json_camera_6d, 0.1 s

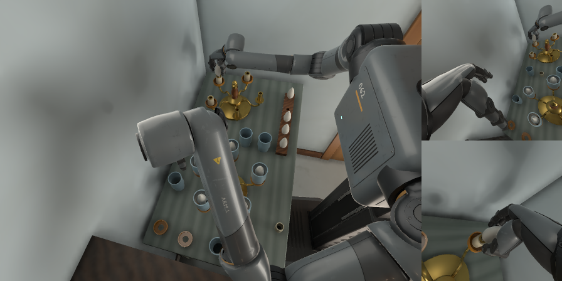R 38 -349 1188, 10 50 86, -67 -60 43, 43, tips 16 17 124, 26 76 125, 6 76 125, -13 40 64. L -98 15 578, 8 51 86, 55 69 -46, 96, tips 17 13 122, 29 -106 123, 6 -107 125, -13 -40 67. Base. Camera 1018, -8 -51 -86
{"right": {"position": [0.038, -0.349, 1.188], "rotation": [-0.734, 0.619, -0.280, -0.672, -0.604, 0.428], "gripper": 0.043, "thumb": [0.016, 0.017, 0.124], "index": [0.026, 0.076, 0.125], "middle": [0.006, 0.076, 0.125], "ring": [-0.013, 0.040, 0.064]}, "left": {"position": [-0.098, 0.015, 0.578], "rotation": [0.830, -0.511, 0.223, 0.552, 0.695, -0.461], "gripper": 0.096, "thumb": [0.017, 0.013, 0.122], "index": [0.029, -0.106, 0.123], "middle": [0.006, -0.107, 0.125], "ring": [-0.013, -0.040, 0.067]}, "base": [0.000, 0.000, 0.000]}

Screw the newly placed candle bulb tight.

{"right": {"position": [0.037, -0.349, 1.188], "rotation": [-0.381, 0.813, -0.440, -0.920, -0.287, 0.267], "gripper": 0.043, "thumb": [0.016, 0.017, 0.124], "index": [0.027, 0.077, 0.125], "middle": [0.006, 0.076, 0.125], "ring": [-0.013, 0.040, 0.066]}, "left": {"position": [-0.099, 0.015, 0.578], "rotation": [0.830, -0.511, 0.224, 0.552, 0.694, -0.462], "gripper": 0.096, "thumb": [0.017, 0.013, 0.122], "index": [0.029, -0.106, 0.123], "middle": [0.006, -0.107, 0.125], "ring": [-0.013, -0.040, 0.067]}, "base": [0.000, 0.000, 0.001]}
